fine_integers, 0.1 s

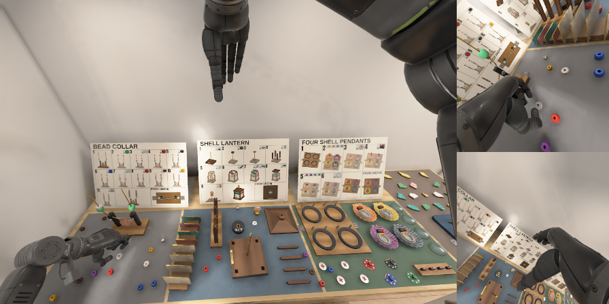R 437 0 579, 0 0 -100, 100 0 0, 96, tips 15 -12 123, 21 106 124, 4 106 125, -13 107 122, -28 104 102. L 362 381 22, 0 0 -100, -79 61 0, 14, tips 17 -26 106, 17 -68 108, 7 -43 74, -10 -41 66, -21 -39 60. Base. Head -3 36. Camera 82 -2 676, 80 -4 -60, -5 -100 0
43670,-49,57880,22210,22215,-65,9600,1495,-1205,12306,2111,10565,12424,395,10633,12532,-1255,10669,12163,-2815,10436,10223,36218,38136,2210,13875,-28156,33,1438,1731,-2629,10612,1706,-6792,10806,657,-4342,7381,-962,-4067,6636,-2146,-3865,5958,0,0,0,-516,6362

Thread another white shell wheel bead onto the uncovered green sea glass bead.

43634,-45,57890,22216,22225,-71,9600,1492,-1200,12307,2112,10562,12425,393,10631,12533,-1256,10665,12164,-2816,10434,10224,36229,38119,1705,13882,-28158,36,1450,1698,-2571,10659,1694,-6793,10799,658,-4310,7323,-963,-4070,6651,-2110,-3868,5898,8,-3,-3,-516,6362
